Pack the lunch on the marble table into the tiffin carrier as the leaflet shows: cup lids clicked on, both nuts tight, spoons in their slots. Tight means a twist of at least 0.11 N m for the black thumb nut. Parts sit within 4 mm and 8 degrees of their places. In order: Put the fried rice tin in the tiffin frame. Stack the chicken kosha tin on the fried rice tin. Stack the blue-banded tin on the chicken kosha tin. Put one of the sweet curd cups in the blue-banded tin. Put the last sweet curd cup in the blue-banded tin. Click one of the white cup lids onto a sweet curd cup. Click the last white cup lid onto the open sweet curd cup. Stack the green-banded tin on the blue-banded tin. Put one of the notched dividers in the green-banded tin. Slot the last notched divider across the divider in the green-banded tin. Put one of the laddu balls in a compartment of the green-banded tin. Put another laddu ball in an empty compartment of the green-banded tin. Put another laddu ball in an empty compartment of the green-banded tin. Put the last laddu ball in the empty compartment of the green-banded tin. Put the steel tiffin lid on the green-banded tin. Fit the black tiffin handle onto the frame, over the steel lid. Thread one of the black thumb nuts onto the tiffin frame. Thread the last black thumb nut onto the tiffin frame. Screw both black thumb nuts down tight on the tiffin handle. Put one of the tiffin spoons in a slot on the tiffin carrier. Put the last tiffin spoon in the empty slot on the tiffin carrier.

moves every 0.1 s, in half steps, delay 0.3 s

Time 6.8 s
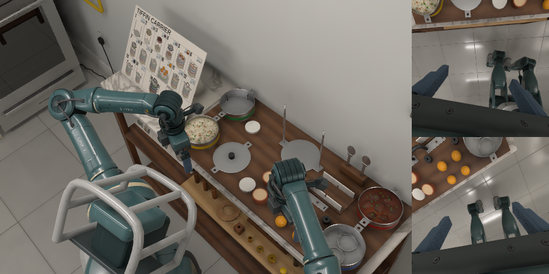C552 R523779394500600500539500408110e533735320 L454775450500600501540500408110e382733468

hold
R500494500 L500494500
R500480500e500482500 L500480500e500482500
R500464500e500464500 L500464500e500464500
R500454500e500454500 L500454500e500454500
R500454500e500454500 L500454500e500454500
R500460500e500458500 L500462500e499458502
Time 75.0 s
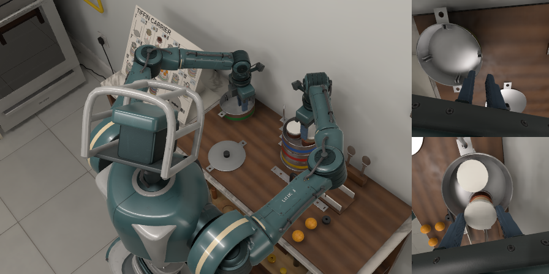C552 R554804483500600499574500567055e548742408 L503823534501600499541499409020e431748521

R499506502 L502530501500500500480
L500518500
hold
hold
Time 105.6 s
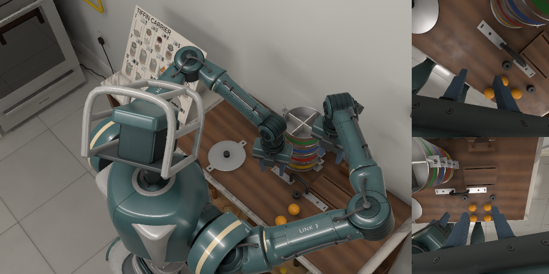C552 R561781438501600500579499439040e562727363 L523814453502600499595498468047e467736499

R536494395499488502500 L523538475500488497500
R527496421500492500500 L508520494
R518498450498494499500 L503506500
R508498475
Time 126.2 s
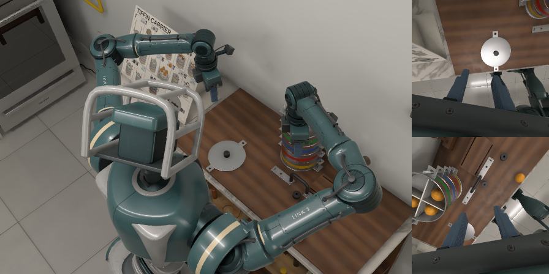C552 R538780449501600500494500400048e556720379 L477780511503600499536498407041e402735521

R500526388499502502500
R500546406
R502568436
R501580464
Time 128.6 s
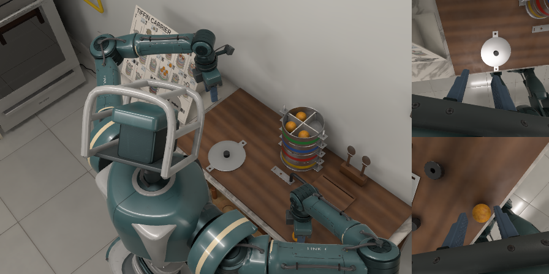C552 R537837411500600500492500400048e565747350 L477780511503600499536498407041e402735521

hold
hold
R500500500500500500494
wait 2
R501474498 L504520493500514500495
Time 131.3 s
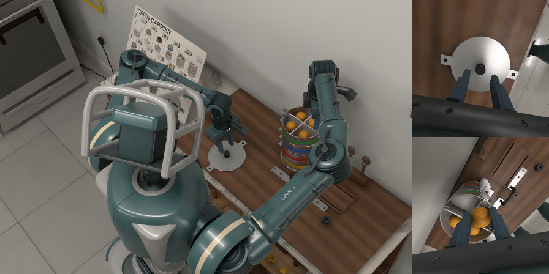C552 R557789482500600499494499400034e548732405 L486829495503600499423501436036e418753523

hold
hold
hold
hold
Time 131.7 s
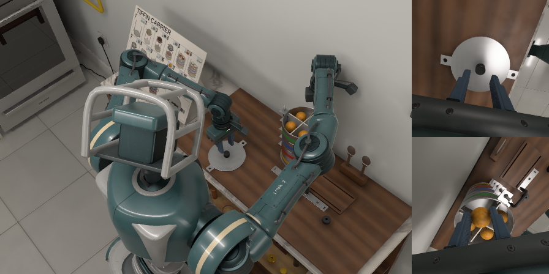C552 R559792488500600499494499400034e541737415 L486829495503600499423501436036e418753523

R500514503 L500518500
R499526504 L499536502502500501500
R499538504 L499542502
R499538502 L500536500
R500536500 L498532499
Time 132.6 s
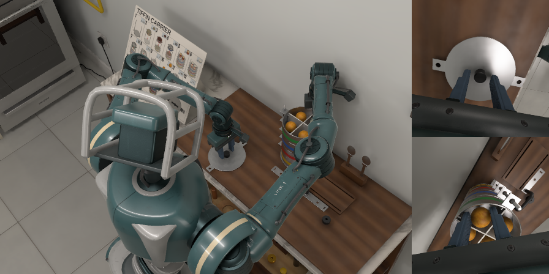C552 R559801488501600499494499400034e541741416 L485838495502600500423501436036e420757523

hold
hold
hold
hold
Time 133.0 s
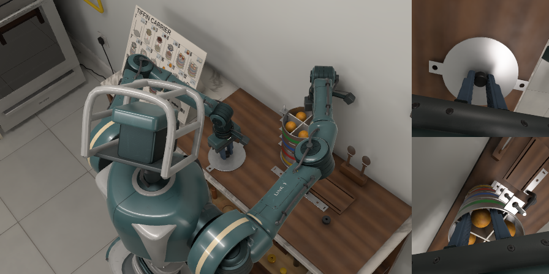C552 R559803488501600499494500400034e541743416 L485841495502600499423501436021e421758523

R498504499 L500478500
R498508499499500502510 L499450502
R500508497499500502505 L502418501
L502396501
L500382500e484444500
L500380500
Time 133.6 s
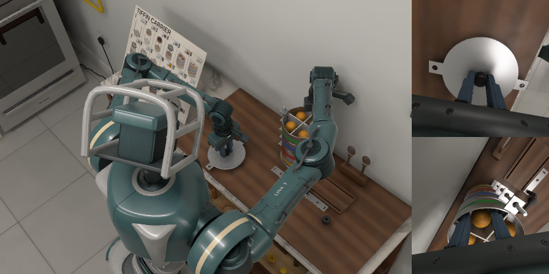C552 R559804488500600499494499400035e541743416 L485836495502600499423501436021e420756523

L506380502
R502496501 L514386502500496500500
R500474500 L533402501500478500500
R498448499 L553424503500458500500e549458489
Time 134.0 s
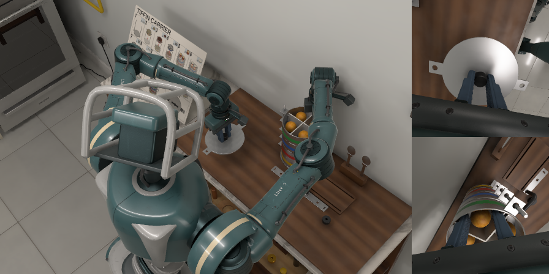C552 R559804488500600499494499400039e541743416 L485813495502600499423502436021e416745523

R501418490501498498500 L570450504499442502500e567464486
R502406476500492500500 L580468505500432500500e575474482
R504428446500478500500e542444438 L583480504500430500500e573482478
R503466416500462500500e563458407 L580484505500436500500
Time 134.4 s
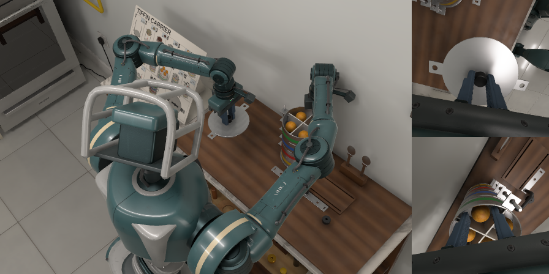C552 R559799488500600499494499400039e541741416 L492792495503600499434501425021e420736522

R504488393500454500500e570470386 L583484504500436500500
R503494382499448502500e562482380 L588484504501430498500
R502494376499446502500e552490376 L593484505501426498500
R505494373499444502500e540498374 L597482506500424497500
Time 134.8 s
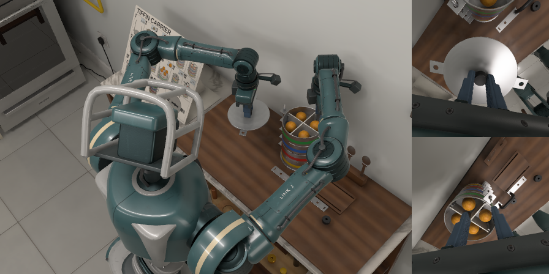C552 R560784478501600500509500400039e549730403 L508786496501600499476499403021e436732518

R505496373499444502500e529504375 L595484505498424499500
R503496372499444502500e519506375 L593486505500426500500
R503494375499446502500 L574496505501440498500
R503494375497446500500 L547514503501462498500
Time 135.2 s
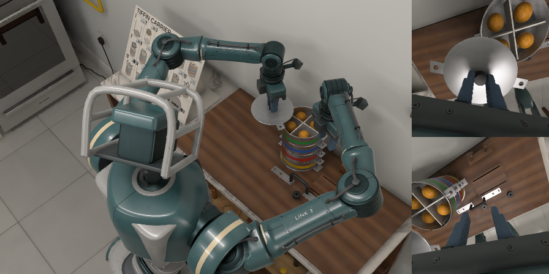C552 R560783453501600500546500411039e560727377 L527783497502600499528498404021e453730509

R503496390497452500500 L523522504501482498500
R501498418497464500500
R501500449499478502500
R501500477500490500500
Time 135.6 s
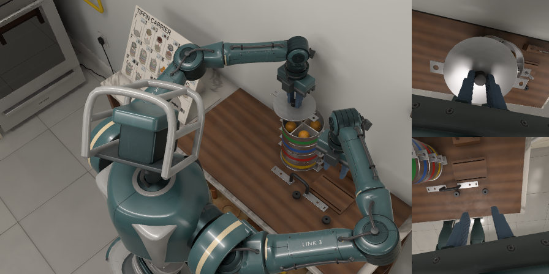C552 R561781426500600500576500435039e562730351 L543782497502600499566498425021e467732498

hold
hold
hold
R495500519497510500540
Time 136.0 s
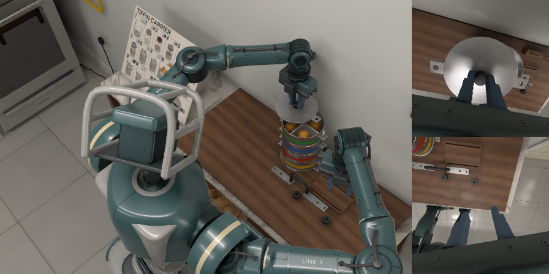C552 R561781414500600500587500450039e560733339 L544784498502600499568498426021e468733497

R489498538497522500540
R484496560500534500539
R479496569500540500500e504476566
R481496563500536500500e500474562
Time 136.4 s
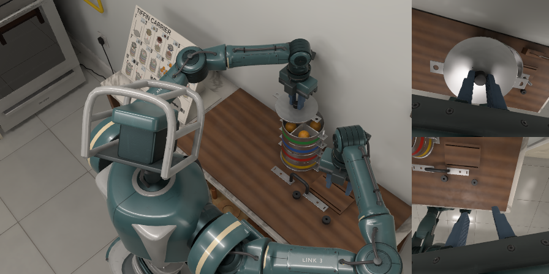C552 R560781417500600499584500446046e561733341 L544784497502600499567498426021e468733497

R487496547500526500500e498484548
R492498525500514500500
hold
R500500500
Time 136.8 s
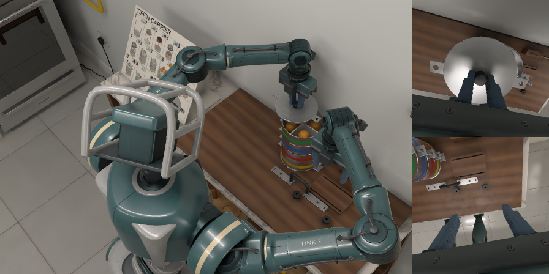C552 R557780430500600498568499427080e562728354 L544784498502600499567498426021e468733497

hold
hold
hold
R500500500501500498462
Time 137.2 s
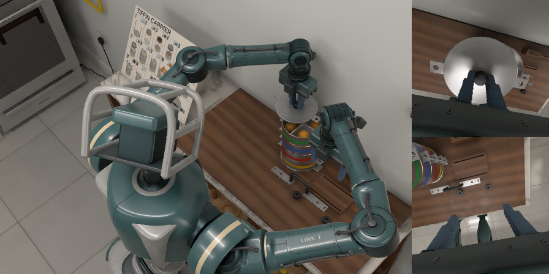C552 R556780431500600498565499424080e562727357 L544784498502600499567498426021e468733497

hold
hold
hold
hold
hold
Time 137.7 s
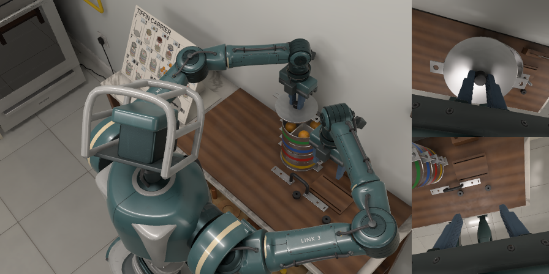C552 R556780432501600499565499424063e562727357 L544784498502600499567498426021e468733497

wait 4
L507500488
L515500476
L520500467501502498500
L523500467
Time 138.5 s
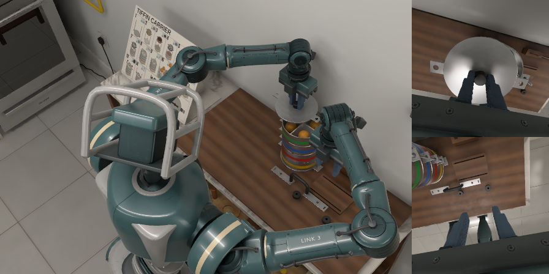C552 R556780432501600499565499424042e562727357 L544784498502600499567498426021e468733497

L516508474501502498500
L509516486
L501514496
hold
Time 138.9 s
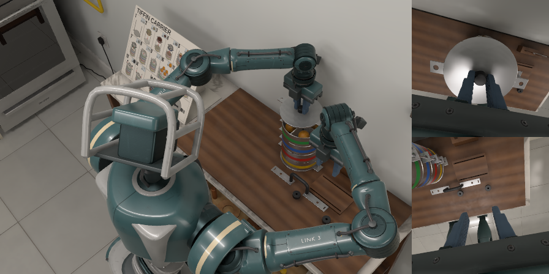C552 R556780431501600499565499424042e562727357 L548784492503600499567497426021e471733493

L500500500
hold
hold
hold
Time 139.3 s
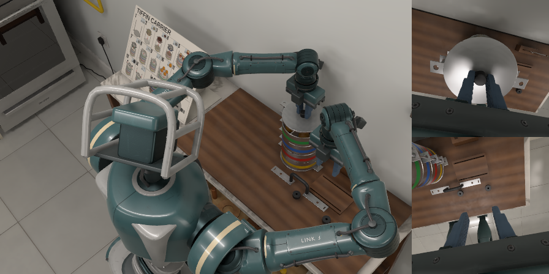C552 R556780432501600499565499424042e562727357 L548787490503600500566498425021e472734493

L498504499500502500500
L500508497
L501512498
L500510500
L500506500
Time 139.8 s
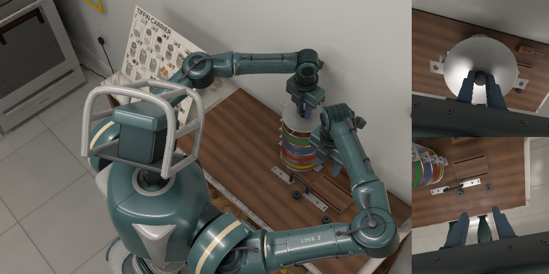C552 R556780431501600499565499424042e562727357 L549787490503600500566497425021e472735493

hold
hold
hold
L500508500
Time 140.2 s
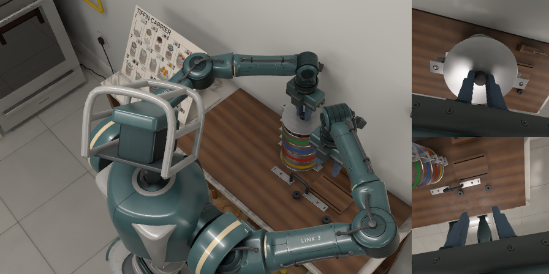C552 R556780432501600499565499424042e562727357 L549789490503600500566498425021e472736493

L499518502
L499520502
L500516500
L500508500
hold
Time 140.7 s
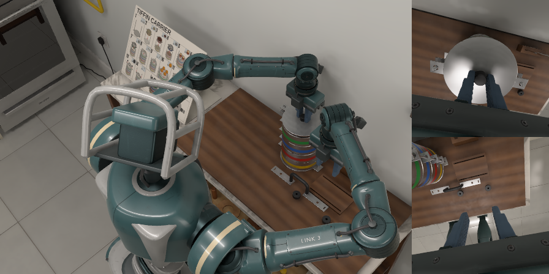C552 R556780431501600499565499424042e562727357 L549791490503600500566498425021e472737493

L500500500501500498500
hold
hold
L500502500500500500511
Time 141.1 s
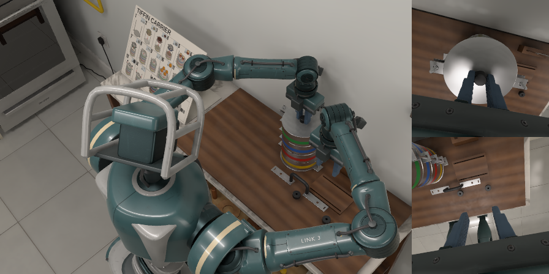C552 R556780431501600499565499424042e562727357 L549793490503600500566498425021e472738494

hold
hold
hold
hold
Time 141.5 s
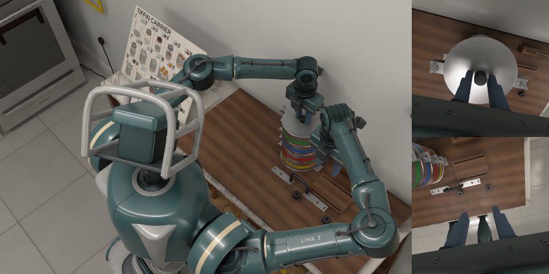C552 R556780431501600499565499424042e562727357 L549793490503600500566498425031e472738494

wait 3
R499502502500500500540 L500496500
R493520515500500500540 L500478500e502482494
R484542531500500500540 L496458502
R474570549500500500539 L471446510500504500500
R466590563 L439446519499508502500
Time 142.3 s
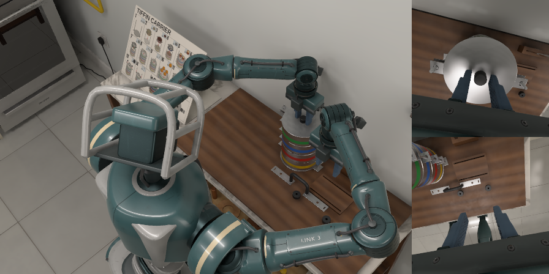C552 R556780432501600499565499424051e562727357 L549792490503600500566498425032e472738494

R461602571e499534582 L410464529500512500500
R462600573502502501500e493538583 L395486532499514502508
R467600564e491542573 L386496532499516502500
R473598551 L385496534499516502500
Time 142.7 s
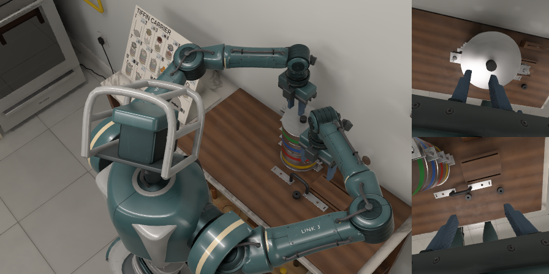C552 R550796443501600498565498424087e563732368 L540782492504600500563498422032e466731498

R484582531 L385496534499518502500e392492548
R493564515 L385498534500516503500
R499534504 L386498532500516503500
R500512500 L388496531499516502500
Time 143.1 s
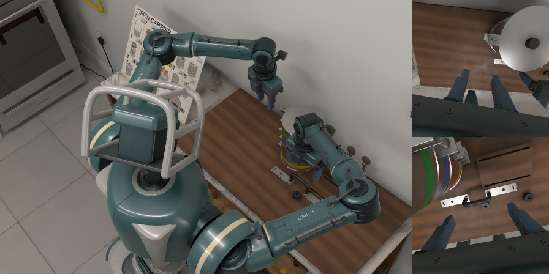C552 R544817455500600499565499424095e561741384 L517780499504600500554498416040e445728513

L388496531497516503500
L393498530499516502500
L417498524500512503500
L442500516500508503500e443504496
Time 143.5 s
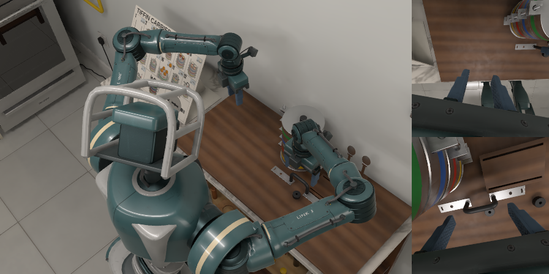C552 R543823456500600499565499424095e560745387 L494780506504600500543498410040e421729520

L471500510e471500497
L489500504499502502500
hold
hold
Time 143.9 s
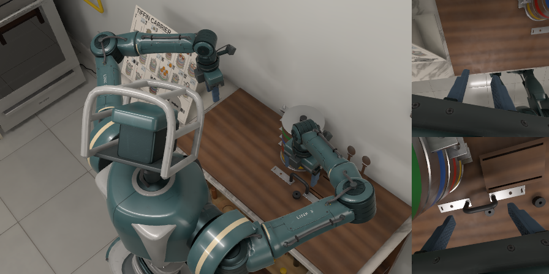C552 R543823456500600499565499424095e561745387 L478779511503600500536499407040e404732521

R497518500
R497536500500498500500
R497544500
R500538500
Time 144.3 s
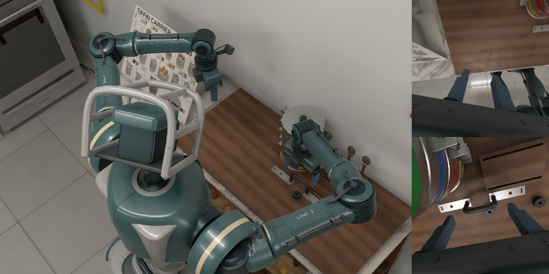C552 R543823456500600499565499424095e561745387 L477779511502600499536498407040e402732521

R498534499
R499528502500500500460
R500518500500500500460e499502504
R500506500501500498460
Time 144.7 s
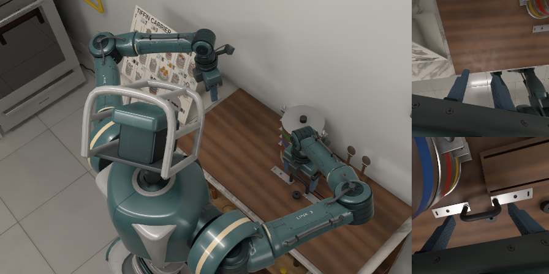C552 R543832456500600499565499424095e560750388 L477779511502600499536498407040e403732521

R500500500501500498460
R500500500500500500490
R500500500500500500490
R500500500500500500490
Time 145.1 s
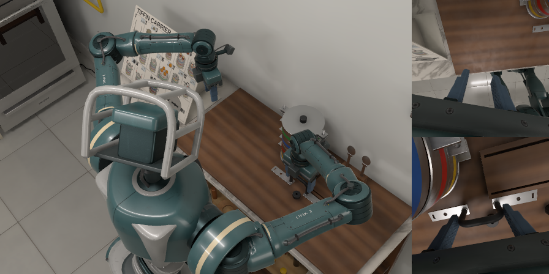C552 R543835456501600499565499424079e560751389 L477779511502600499536498407040e403732521

hold
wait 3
R500476500
R500446500
R500410500
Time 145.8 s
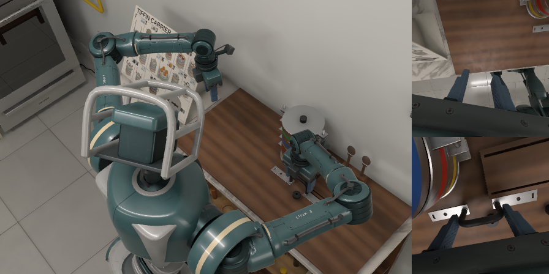C552 R543835456500600499565499424078e560751389 L477779511502600499536498407040e403732521

R498388499e501440483
R500376500e499436483
R497374500e495440488
R483380504e490444497
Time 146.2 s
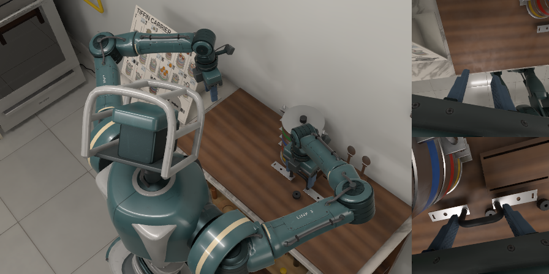C552 R543825456500600500565499424078e561746387 L478779511502600499536498407040e403732521

R469386515500498500500e483446511
R461402540e472454536
R469422565e461466562
R503446586e457484576
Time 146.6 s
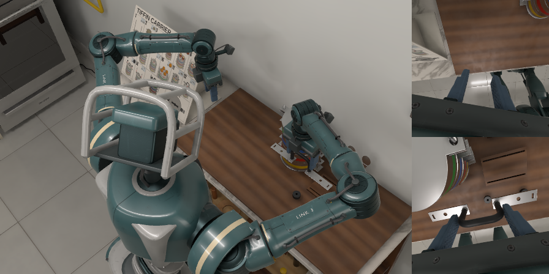C552 R542799456500600500565499424078e560733384 L478779511502600499536498407040e403732521

R540460599500498500500e453500581
R555472593e450508578
R553476584
R543488570 L500500500
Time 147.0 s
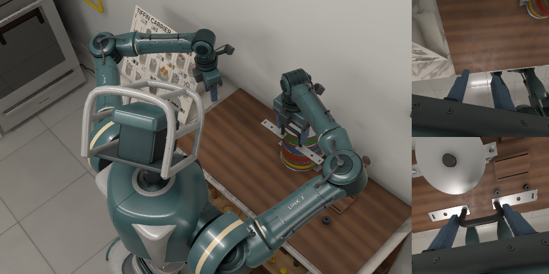C552 R537782469500600499566499425078e552726395 L477779511502600499536498407040e403732521

R531508550
R521520528
R511514512
hold
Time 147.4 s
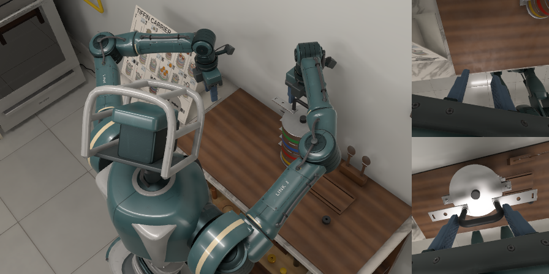C552 R547777486500600499566500425078e541729412 L477779511502600499536498407040e403732521

hold
hold
R495510496
R491520492
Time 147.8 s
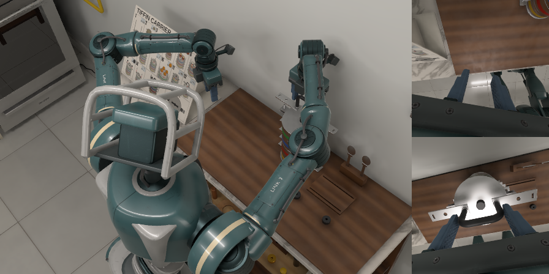C552 R550779490500600499566499425078e538731416 L478779511502600499536498407040e403732521

R492516494
R497506497
hold
hold
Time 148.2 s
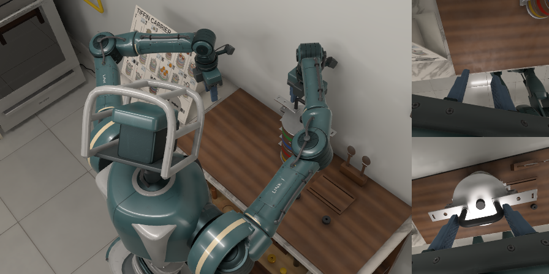C552 R549782489501600499566499425078e539732415 L478779511502600499536498407040e403732521

hold
R498502499
R498506499
R500510500
R500508500
R500504500
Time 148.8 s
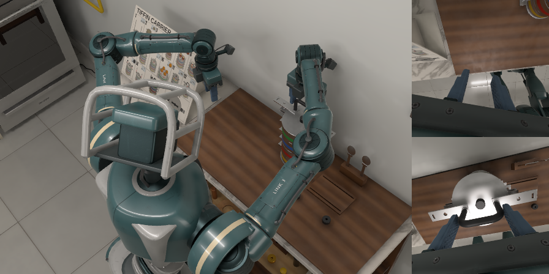C552 R548782489500600499566499425078e540732415 L478779511502600499536498407040e403732521

hold
hold
R500506500
R500512500503500500500
R500514500
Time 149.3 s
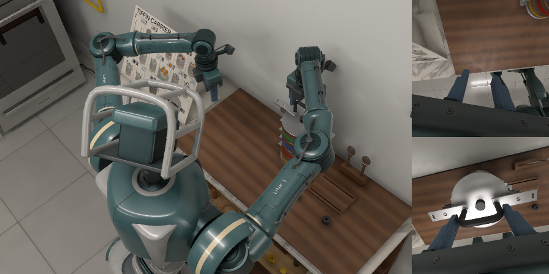C552 R548784489501600499566499425078e540733414 L478779511502600499536498407040e403732521

R500512500
hold
hold
hold
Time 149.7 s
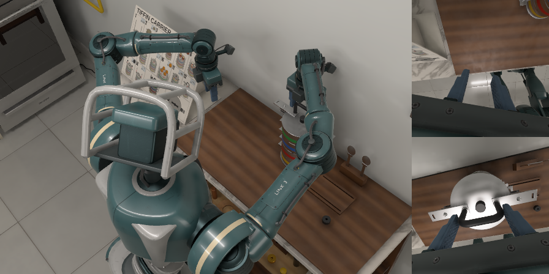C552 R548786489501600501566500425078e541734414 L478779511502600499536498407040e403732521

R500500500500500500512
hold
hold
hold
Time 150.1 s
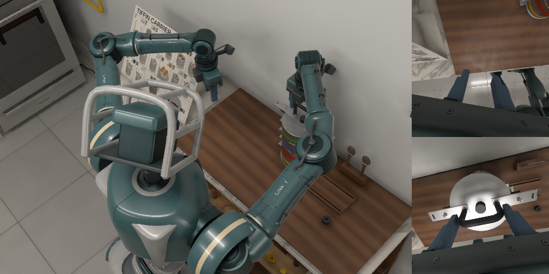C552 R548787489501600500566500425078e542734414 L478779511502600499536498407040e403732521

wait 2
L508506491500496500497
L522516477500488500500
R500488500 L543530458500478500500
R500466500 L563544441500470500500
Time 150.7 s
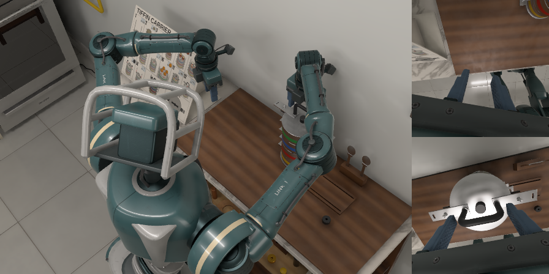C552 R548787489501600500566500425090e541734414 L478779511502600499536498407040e403732521

R500436500e483466504 L573554428500464500500e591494498
R500406500e472454508 L577556424500460500500e599496492
R505402478500498500500e491450489 L579556422501458498500e604502485
R515422445500494500500 L580556421500458497500e607508478
